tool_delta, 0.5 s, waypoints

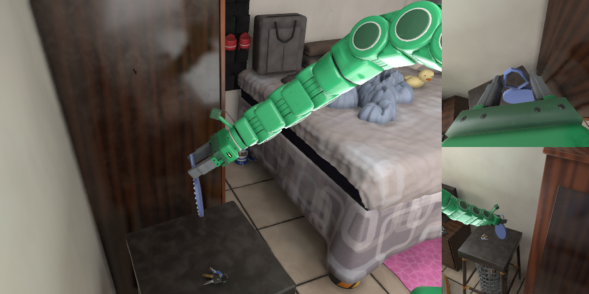R -76 501 720, -83 56 -8, -9 -1 100, 58. Camera 1509, 0 52 85, 100 1 0

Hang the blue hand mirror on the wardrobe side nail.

R610544505440504536492
